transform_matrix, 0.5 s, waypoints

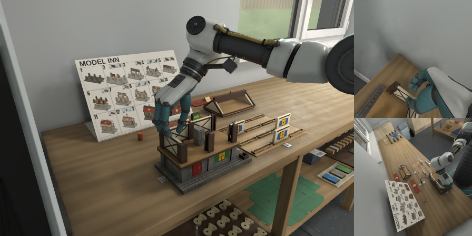R 595 -89 136, 3 5 -100, 31 95 5, 20, tips 15 29 124, 24 64 126, 6 64 126, -10 41 66, -21 39 60. Base. Camera 266 332 400, 55 -73 -40, -80 -59 -2
matrix: -0.949 0.312 0.034 0.595 0.313 0.949 0.046 -0.089 -0.018 0.055 -0.998 0.136; gripper: 0.020; thumb: 0.015 0.029 0.124; index: 0.024 0.064 0.126; middle: 0.006 0.064 0.126; ring: -0.010 0.041 0.066; little: -0.021 0.039 0.060
base: 0.000 0.000 0.000

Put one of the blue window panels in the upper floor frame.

matrix: -0.798 0.601 0.034 0.560 0.602 0.798 0.023 -0.184 -0.013 0.039 -0.999 0.162; gripper: 0.019; thumb: 0.015 0.030 0.124; middle: 0.006 0.065 0.126; little: -0.021 0.039 0.059
